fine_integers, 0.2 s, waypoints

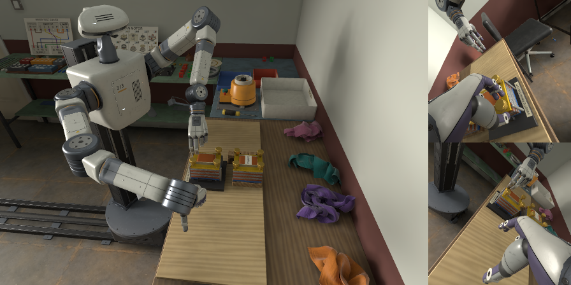R 627 -299 142, 0 1 -100, -41 91 1, 96, tips 15 -10 123, 24 103 125, 6 105 125, -10 40 66, -21 39 60. L 461 -14 132, 2 -1 -100, -52 85 -2, 34, tips 15 -22 125, 24 -71 125, 6 -72 125, -10 -40 66, -22 -39 59. Base. Camera 963 -698 807, -41 68 -61, 86 50 -2
62741,-29890,14241,-6521,30720,97,9600,1471,-1041,12317,2369,10278,12532,634,10469,12533,-967,4032,6591,-2140,3877,5962,46085,-1392,13223,-8466,30081,-256,3444,1519,-2212,12451,2361,-7140,12549,598,-7171,12498,-960,-4013,6594,-2152,-3917,5940,0,0,0

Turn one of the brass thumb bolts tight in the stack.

62748,-29825,14242,-6527,30725,87,9600,1482,-1043,12316,2373,10435,12530,617,10436,12531,-970,4039,6572,-2117,3870,5959,46283,-1283,13323,-9638,29719,-246,3485,1488,-2167,12453,2357,-7129,12547,596,-7177,12495,-965,-4047,6547,-2120,-3946,5983,2,2,6
